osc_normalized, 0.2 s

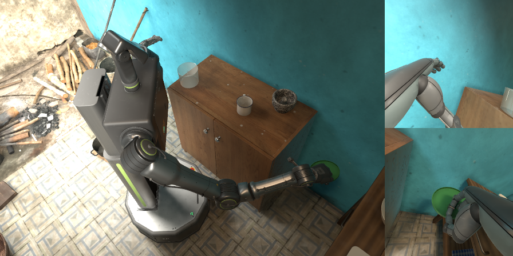R 828 -184 764, 9 6 -99, 91 40 10, 0, tips 21 46 128, 25 61 130, 8 54 75, -12 52 66, -26 50 60. L -5 784 850, 87 -37 -32, -49 -71 -52, 114, tips 18 37 133, 25 -146 133, 5 -146 133, -15 -148 130, -35 -143 106. Camera 362 -768 2018, -8 60 -80, 99 0 -10

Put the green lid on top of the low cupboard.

[-0.038, 0.036, 0.209, 0.027, 0.042, 0.079, 1.00, 0.000, 0.000, 0.000, 0.000, 0.000, 0.000, 0.000, 0.000, 0.000, 0.000, 0.000, 0.000, 0.000, 0.000, 0.000, 0.000, 0.000, 0.000, 0.000, 0.000, 0.000, -1.00, 0.000, 0.000, 0.000, 0.000, 0.000, 0.000, 0.000, 0.000, 0.000, 0.000, 0.000, 0.000, 0.000, 0.000, 0.000]
